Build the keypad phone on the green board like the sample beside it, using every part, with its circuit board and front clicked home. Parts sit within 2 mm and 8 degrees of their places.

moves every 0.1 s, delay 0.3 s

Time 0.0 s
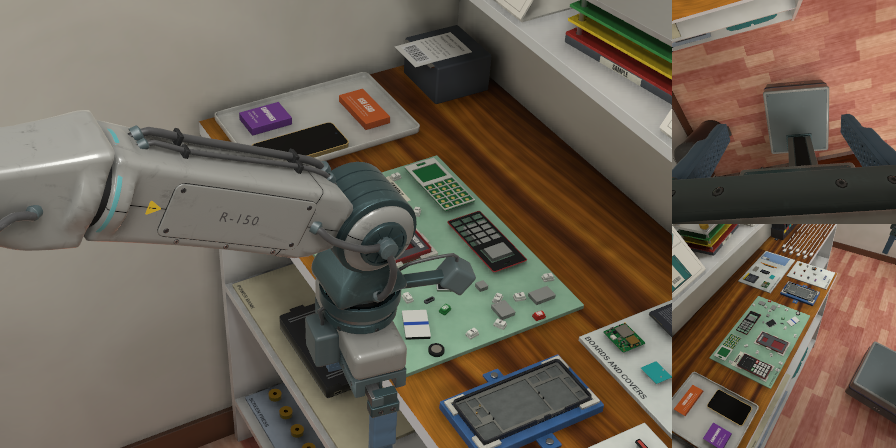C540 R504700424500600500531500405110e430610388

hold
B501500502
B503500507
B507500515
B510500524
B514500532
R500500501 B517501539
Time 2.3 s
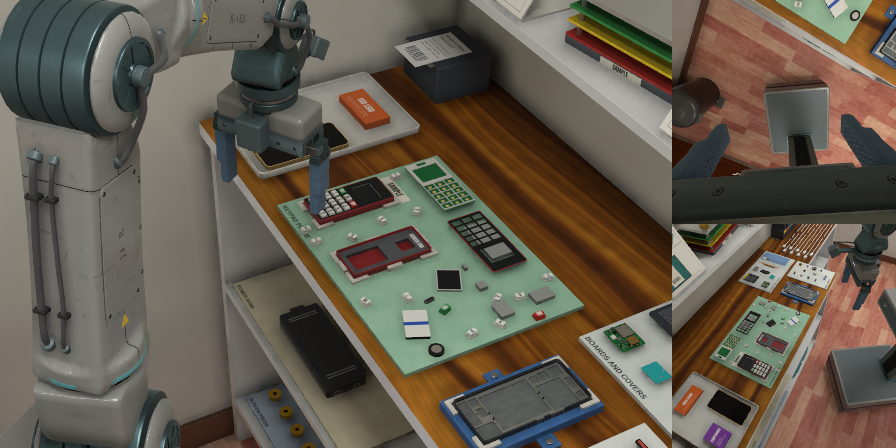C540 R479700510500600500588500452110e451610431

B536503580
B535503579
B533503573
B531503569
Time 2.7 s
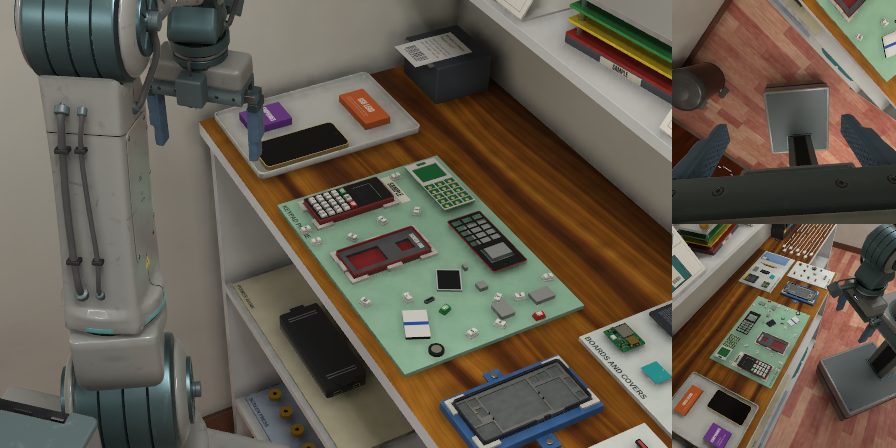C540 R455700533500600500598500478110e449610451

B529502563
B526502557
R501500500 B524502552
B521502547
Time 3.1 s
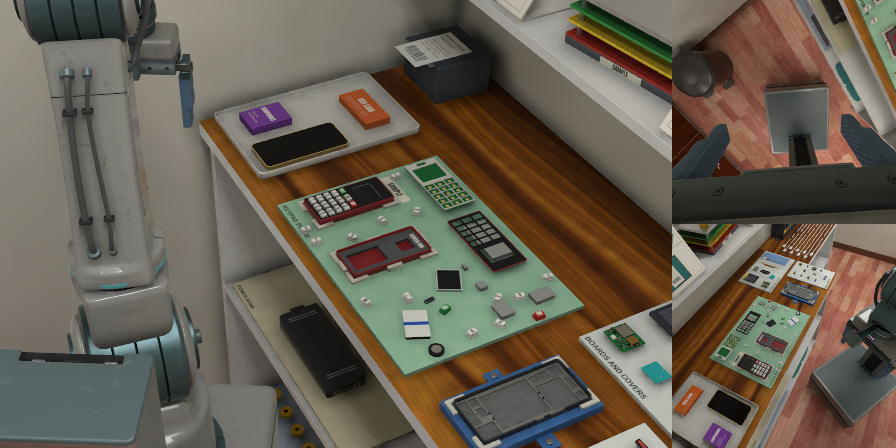C540 R436700545500600500600500497110e446610462

B518502540
B514501532
B511501526
B508501519
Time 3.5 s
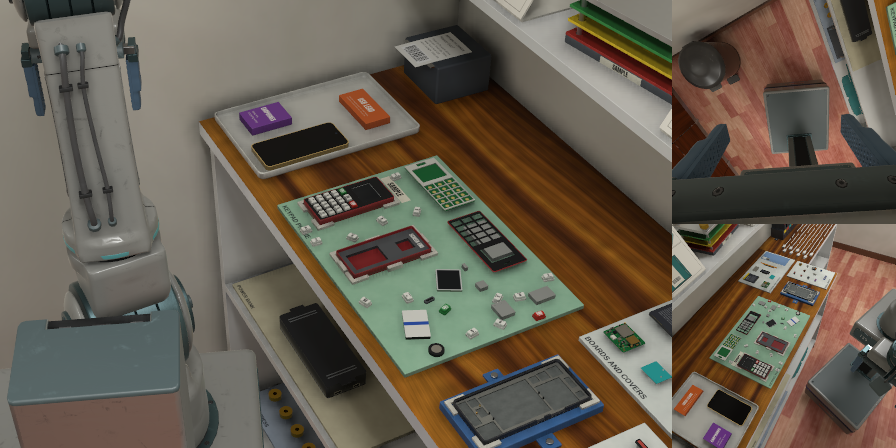C540 R418700552500600500599500513110e440610473

R501500500 B505501512
hold
hold
hold
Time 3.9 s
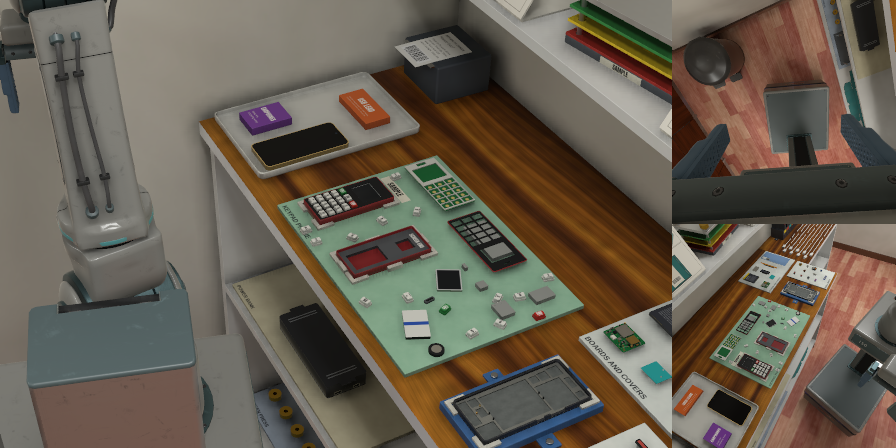C540 R412700554500600500598500518110e438610476

hold
hold
hold
R512505497500500500460 B500500500
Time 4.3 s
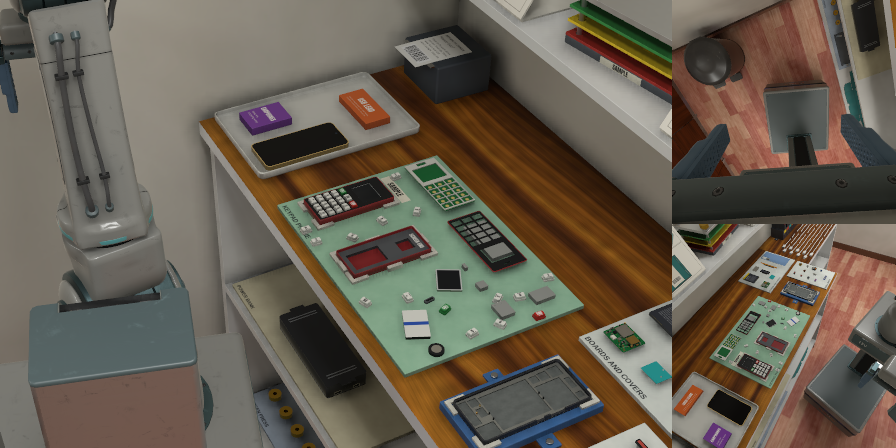C540 R412700554500600500598500518110e438610476

R526511493500501500460
R543518488500502500460
R553523485500502500471
R558526484500502500500
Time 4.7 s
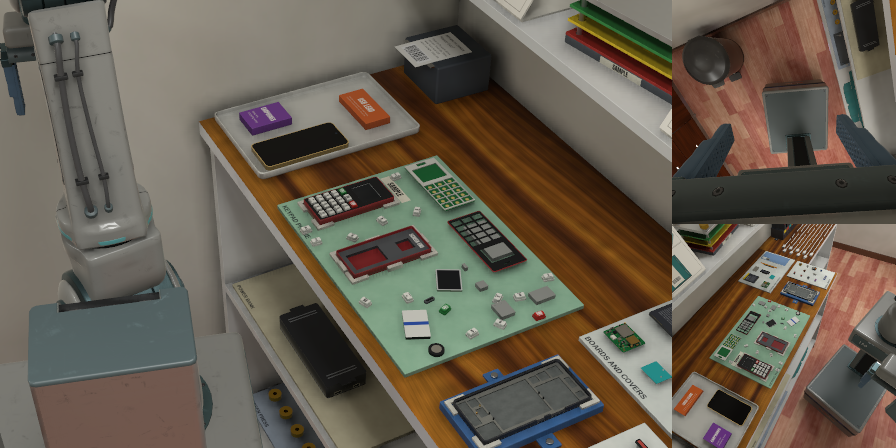C540 R415702553500600500598500518086e439610476

R559526484
R559526484500502500500
R558526484
R558527484500502499500
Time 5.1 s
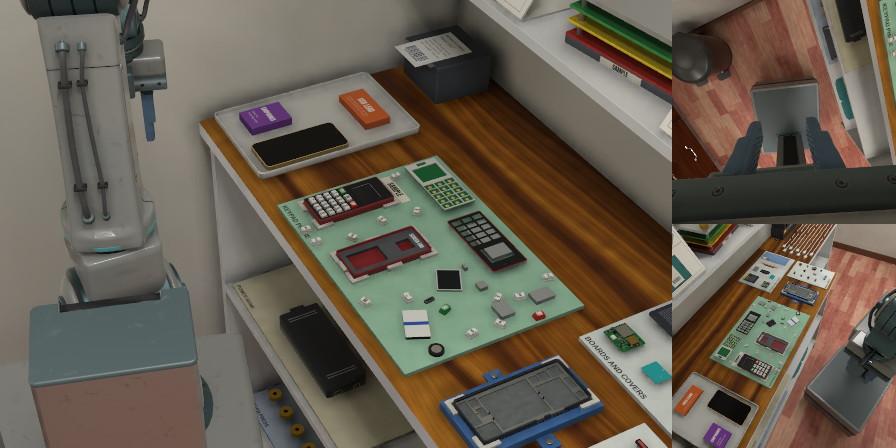C540 R440713547499600500599501515042e444609471

R558527485500502499500
R558528485500502499500
R558528484500502500500
R558528484500502500500
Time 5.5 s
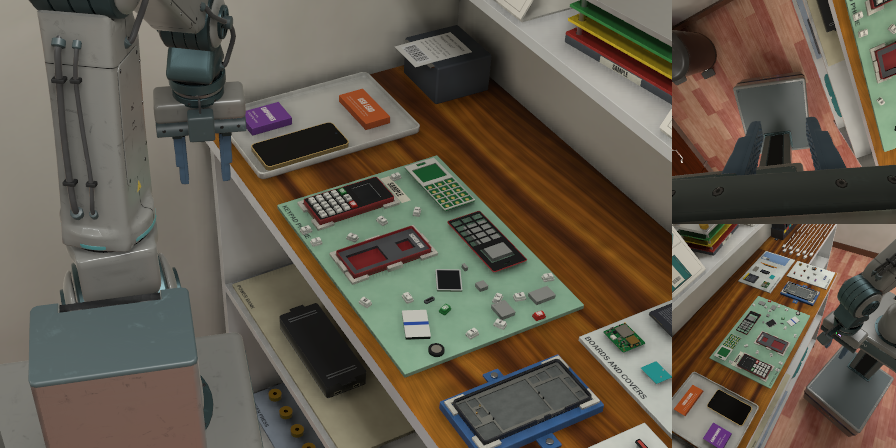C540 R464724540499600500599501512042e446609474

R557529484500502499500
R557530485499502499500
R557531485
R557532486500502500500
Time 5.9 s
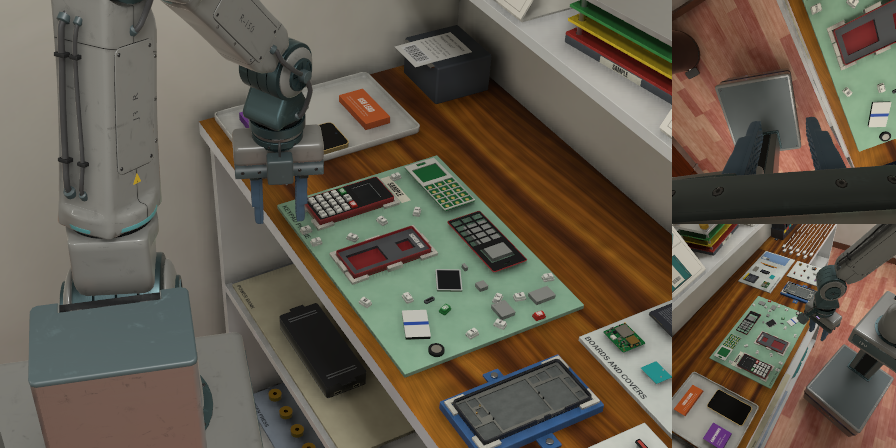C540 R485734534499600500600501510042e448611484

R555533485
R553536485500502499500
R548538487500502499500
R535534491
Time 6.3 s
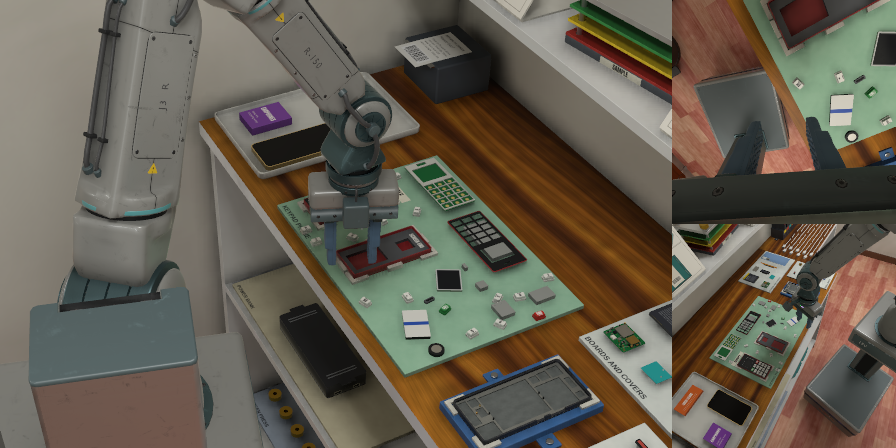C540 R509748528499600499600501507042e460618501

R521527494
R508516498501501499500
R502507500
R500502500
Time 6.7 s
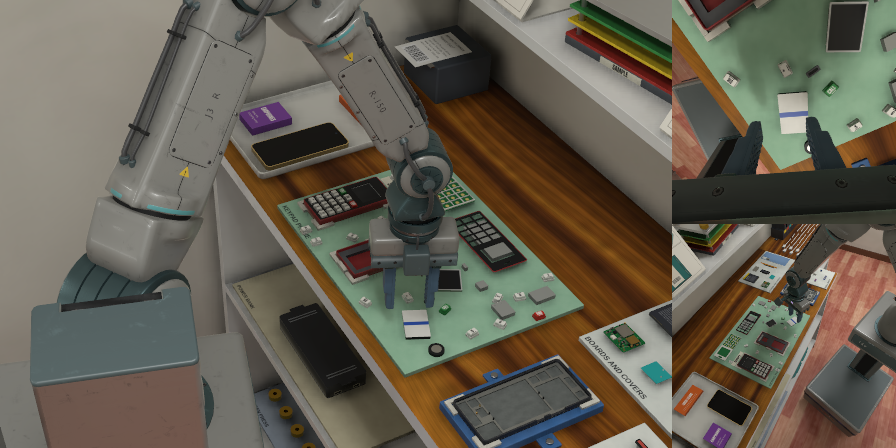C540 R527763523499600499600501505042e481631511

hold
hold
hold
R501504501
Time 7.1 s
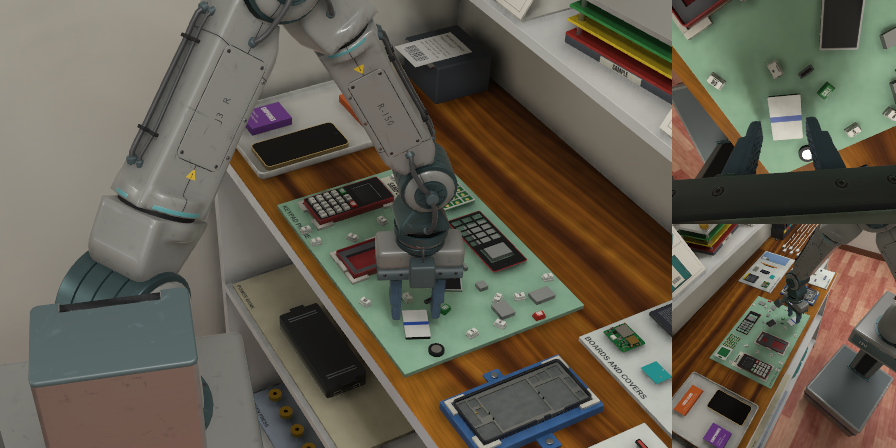C540 R527765523500600500600500504042e483632511

R502509501500499500500
R502511501
R501509500
R500507500
R500505500
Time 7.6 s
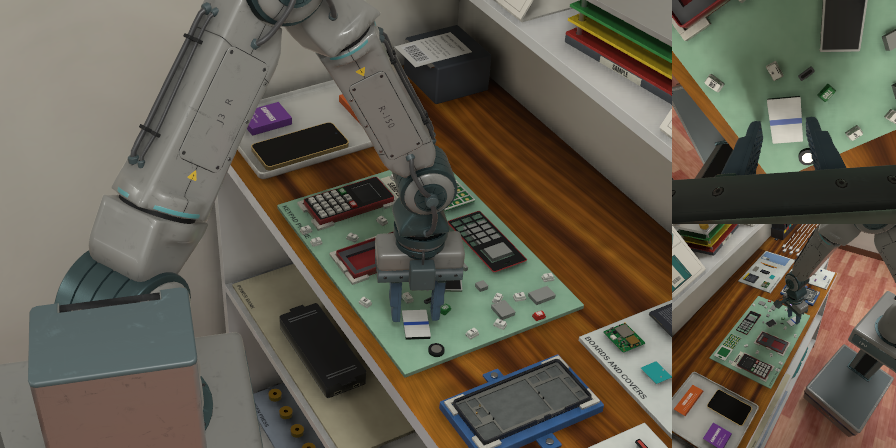C540 R528768523500600500600500505042e485634512

hold
R500500500500500500488
hold
R500500500
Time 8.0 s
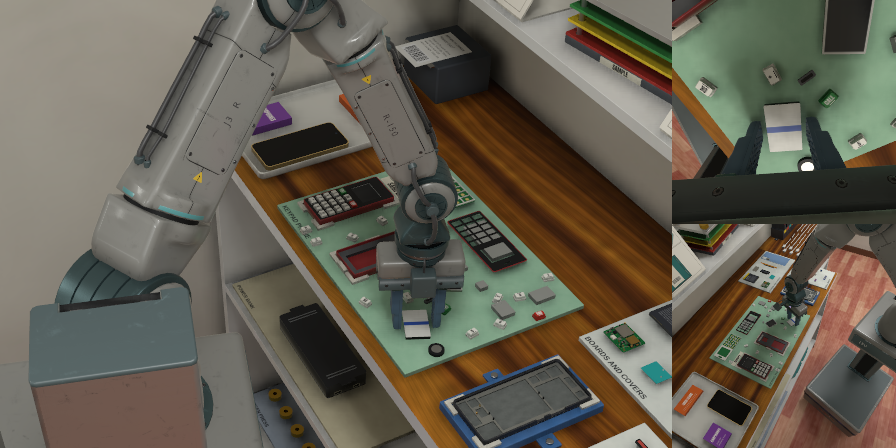C540 R528770523500600500600500505042e487635513

R500500500500500500495
R500498500
R500490500
R499483501500502500500e484491500
R494483511500511500500e478494508
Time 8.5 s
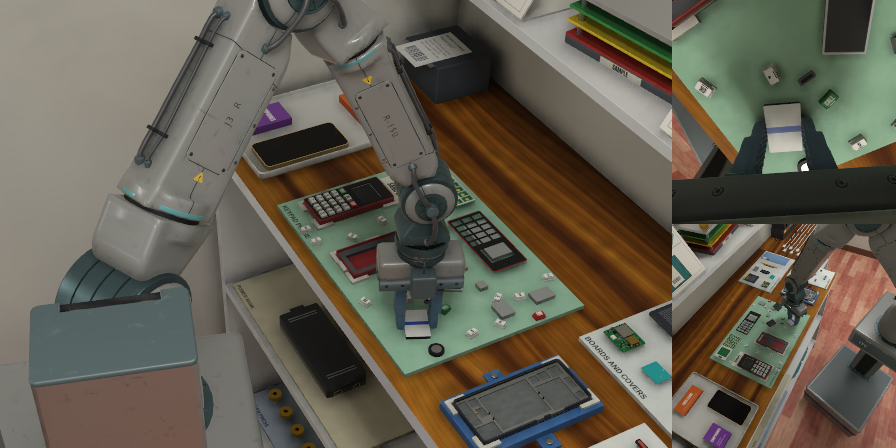C540 R528771523500600500600500505033e487635513

R489489523499523500500e475499517
R483495539499537500500e468506527
R477497549500548500500e461512535
R473499555500553500500
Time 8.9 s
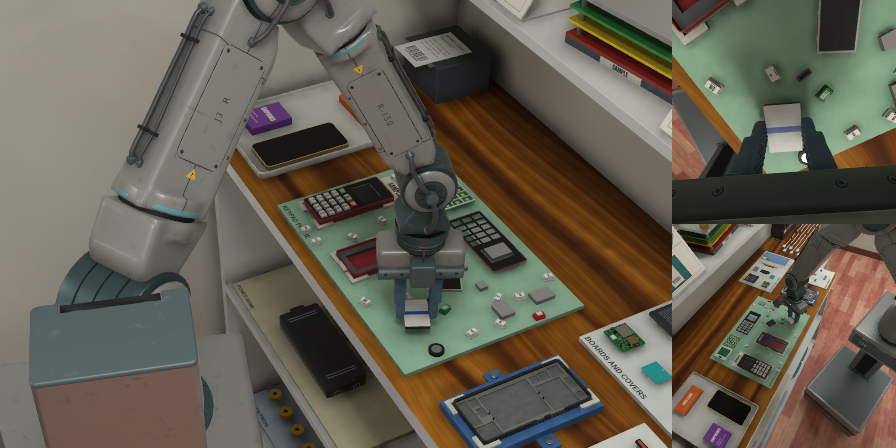C540 R527765526500600500600500494033e479632515

R474500554500552500500
R480502543500542500500
R486503530501530500500
R493504515501517500500
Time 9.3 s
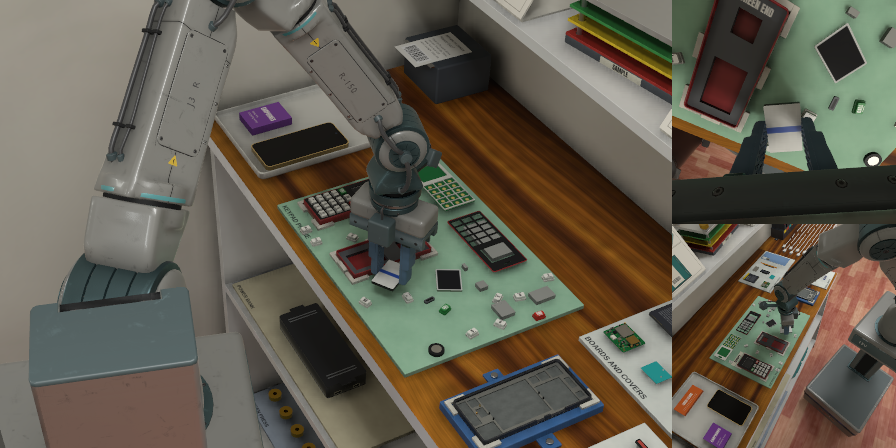C540 R518763544500600500580500440033e466636526

R498504505
hold
hold
hold
